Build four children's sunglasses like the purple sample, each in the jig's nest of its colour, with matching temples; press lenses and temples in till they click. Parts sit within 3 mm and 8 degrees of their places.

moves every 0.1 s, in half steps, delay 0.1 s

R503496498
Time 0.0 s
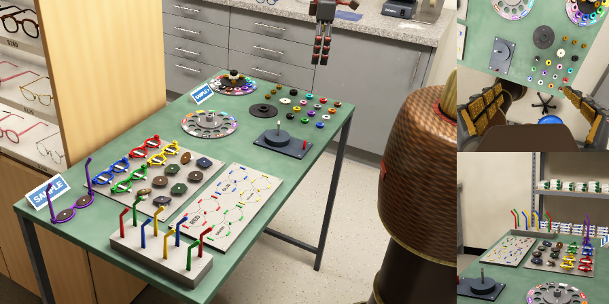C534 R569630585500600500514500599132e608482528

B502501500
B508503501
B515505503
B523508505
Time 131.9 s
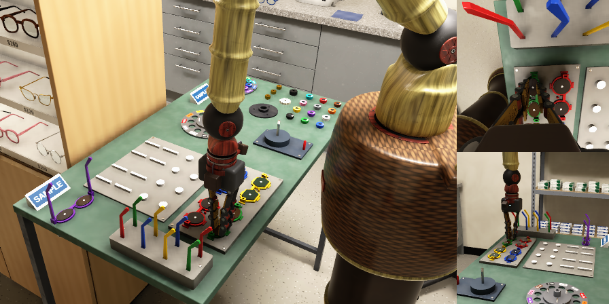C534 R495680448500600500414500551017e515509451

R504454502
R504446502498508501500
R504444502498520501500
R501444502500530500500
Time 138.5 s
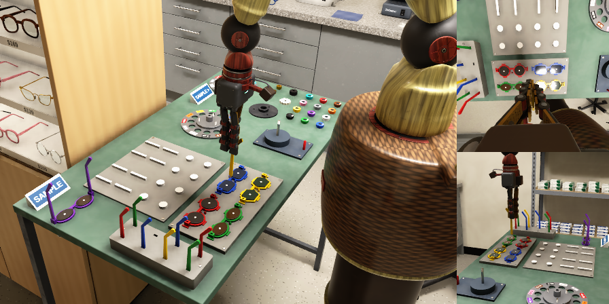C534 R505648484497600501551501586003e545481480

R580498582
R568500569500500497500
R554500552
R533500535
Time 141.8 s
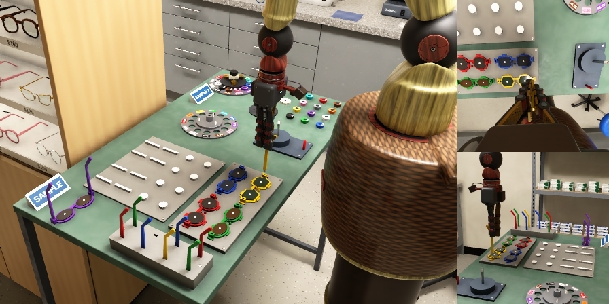C534 R524659502499600500551500586003e541488495

R503508498
R502506499
R500506500
hold
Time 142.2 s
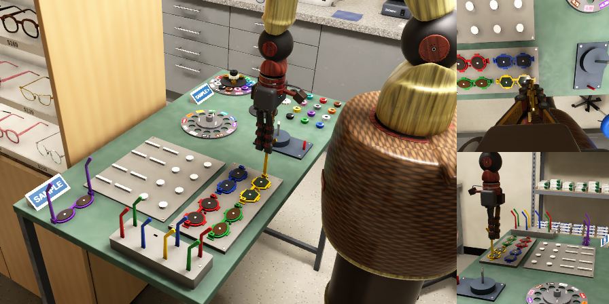C534 R524662502499600500551500586003e539489496

hold
hold
hold
R503502500
R503510500
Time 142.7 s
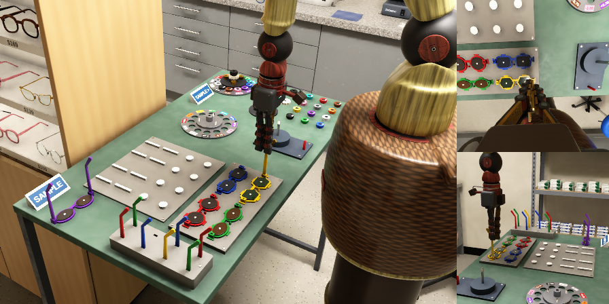C534 R524662502499600500551500586003e539490496

R503520500
R503528500
R504530499
hold
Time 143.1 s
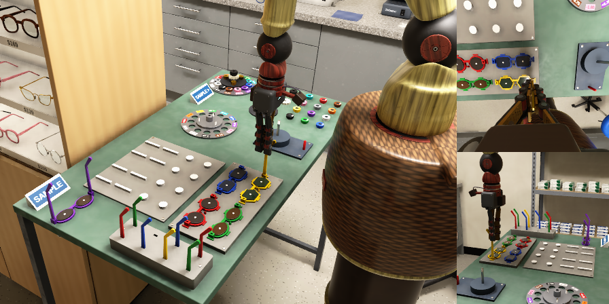C534 R524663502499600500551500586003e538491497

hold
R503514500
R503502500501500502510e508504494
R504498499501500502504e511502494
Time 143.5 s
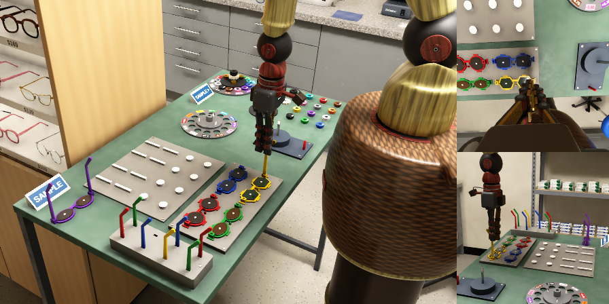C534 R524663502500600500551500586003e539491496

hold
hold
hold
hold
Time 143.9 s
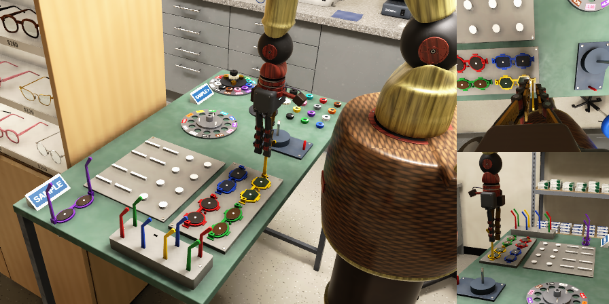C534 R524663502499600500551500586014e540491496

hold
hold
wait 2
R500480500e500486497
R500458500
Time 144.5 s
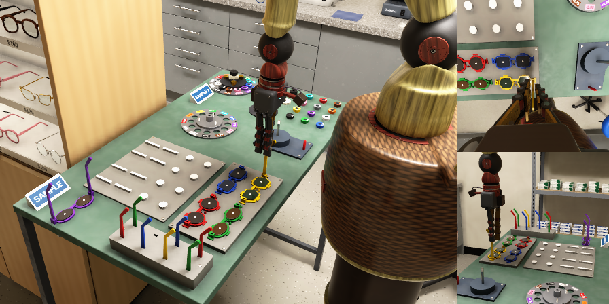C534 R524662502499600500551500586010e541490495

R498430497
R497422487500500500506
R476438457
R453468428
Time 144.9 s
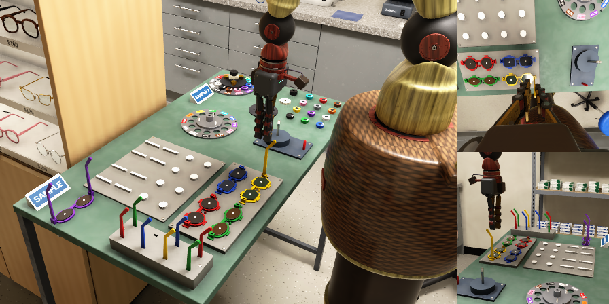C534 R522648499498600501551500586010e552479488

R435490409500498500500
R430498405
R437500405500500503500
R441498406
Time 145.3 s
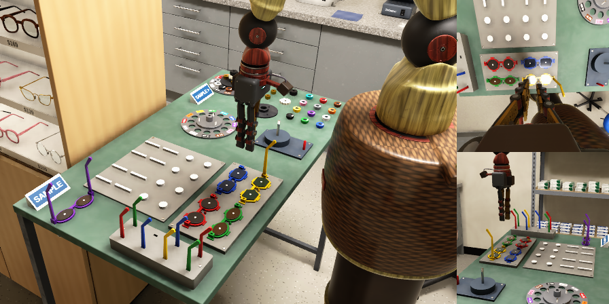C534 R508647480498600502551499586016e547480476

R441496406498500504500
R439498408498500504500
R437498407
R437500407500500503500
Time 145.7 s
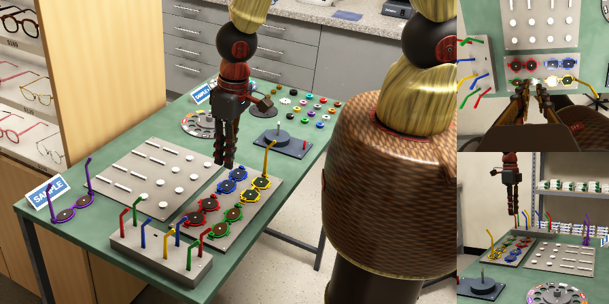C534 R495647461496600503551500586016e542483464

R437498407
R437498407498500504500
R437498407498500504500
R440502412
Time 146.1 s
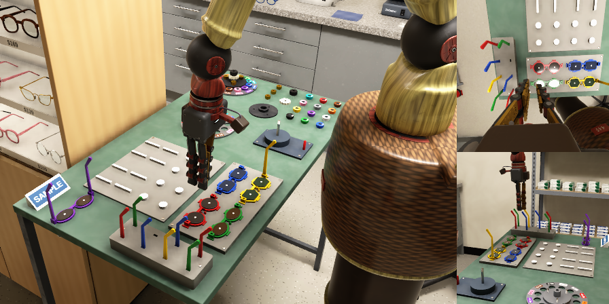C534 R481647442495600503551500586016e537488453

R453508428500500503500
R465514449498500504500
R482516471498500504500
R491514489
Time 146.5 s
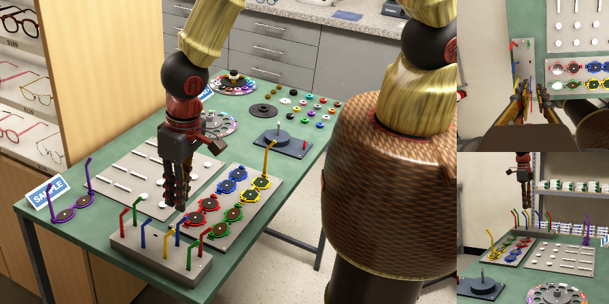C534 R473650430493600504551500586016e532493446

hold
R501500502
hold
hold
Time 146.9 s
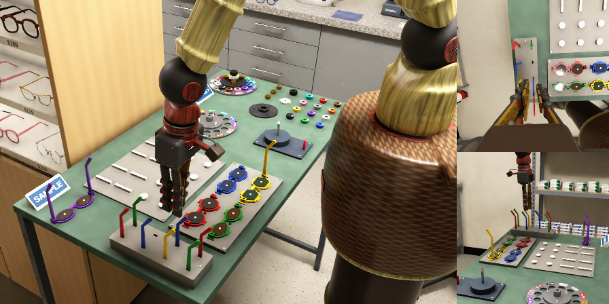C534 R472651429493600503551501586016e531494446

R501510502502500499500
R500524503
R500540503
R501548504
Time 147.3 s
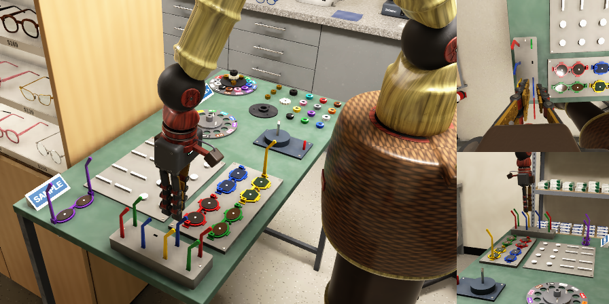C534 R472656429494600504551500586016e528498445

R501544504
R501534504501500502484
R501518504
R502510503
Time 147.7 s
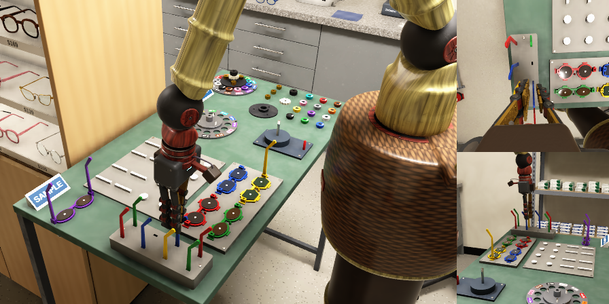C534 R472664430493600505551499586016e524503443

hold
hold
hold
hold
